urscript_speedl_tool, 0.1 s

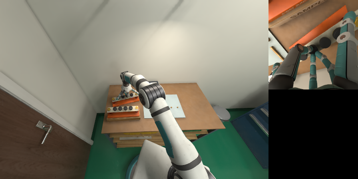R -72 780 599, 0 100 1, -28 -1 96, 13, tips 0 -15 146, 108 -35 134, 8 11 146, -9 11 146, -112 -37 129. Base. Camera 1739, 0 76 65, 100 0 0

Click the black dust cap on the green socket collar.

speedl(in_tool([0.002, 0.002, 0.002, 0.00, 0.00, 0.00]), a=5)
rq_move(246)
set_thumb([0.000, 0.019, -0.010])
set_index([-0.025, 0.002, 0.024])
set_middle([-0.019, -0.011, -0.010])
set_ring([0.011, -0.021, -0.009])
set_little([0.040, 0.010, 0.030])
set_base([0.000, 0.000, 0.00])
